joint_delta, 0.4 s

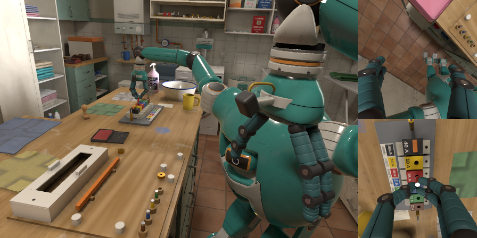R joints 107 135 -92 73 109 -90 0, 228 -738 114, 4 -1 -100, 79 -61 3, 1, tips 0 -11 145, 12 10 147, -12 4 145. L joints 148 94 -78 109 -53 115 -34, 369 296 292, 0 0 -100, 0 -100 0, 126, tips 0 75 145, 12 -74 147, -12 -74 147. Torso joints 390. Base. Camera 626 487 485, -44 -82 -36, -89 46 5

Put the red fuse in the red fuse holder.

R492487490497498500504499t500503499i500495498m500499500 B500500500
